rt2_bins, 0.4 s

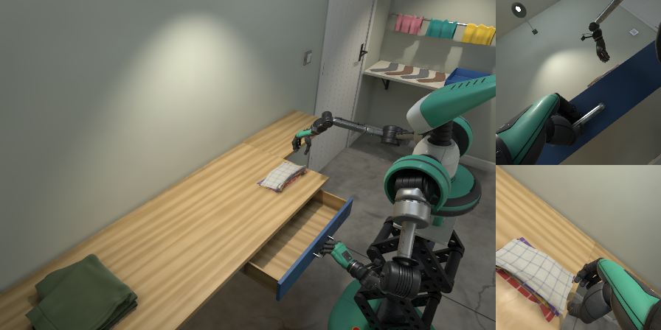R 619 -126 976, -1 8 -100, 100 5 -1, 36, tips 15 21 124, 21 72 125, 4 73 125, -12 73 121, -28 75 109. L 280 209 772, 80 -19 -57, -55 14 -82, 0, tips 16 -43 124, 23 -55 126, 5 -48 123, -13 -49 122, -28 -52 109. Base. Camera -80 1282 1924, 49 -67 -56, -80 -60 1

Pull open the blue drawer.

0 128 128 128 128 128 128 158 128 128 128 128 128 128 128 128 128 128 128 128 128 128 128 117 128 127 128 128 127 255 128 128 128 128 128 128 128 128 128 128 128 128 128 128 128 128 128 128
